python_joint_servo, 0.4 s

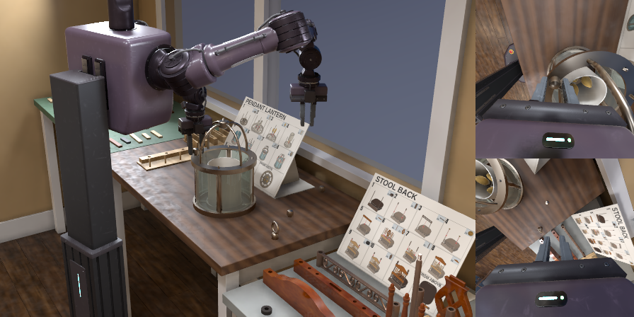R joints 129 51 -133 97 -76 21 86, 500 -334 367, 0 0 -100, 68 -73 0, 18. L joints 89 23 -109 109 -72 -8 59, 381 53 202, 0 0 -100, 90 -44 0, 30. Torso joints 929. Base. Camera -988 -1392 990, 68 62 -38, 67 -74 0
right.servo_j([2.250, 0.898, -2.325, 1.688, -1.329, 0.372, 1.505])
right.gripper.move(0.018)
left.servo_j([1.546, 0.400, -1.898, 1.903, -1.258, -0.135, 1.034])
left.gripper.move(0.030)
torso.move(0.929)
base.move(0.000, 0.000, 0.000)

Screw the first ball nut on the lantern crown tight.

right.servo_j([2.231, 0.908, -2.296, 1.684, -1.347, 0.359, 1.499])
left.servo_j([1.553, 0.398, -1.906, 1.901, -1.252, -0.128, 1.987])
